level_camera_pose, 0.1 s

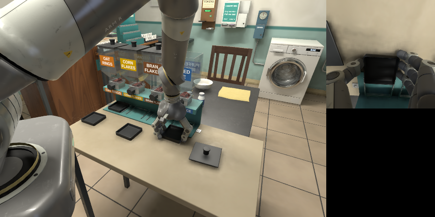R 42 485 646, 4 100 7, -89 0 46, 85, tips 0 -54 176, 30 48 178, 0 55 178, -30 54 178. Base. Camera 512, 0 48 88, 100 0 0
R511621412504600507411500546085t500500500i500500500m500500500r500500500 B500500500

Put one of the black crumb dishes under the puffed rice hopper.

R510622412504600507411500546070t500504500m500496500r500497500
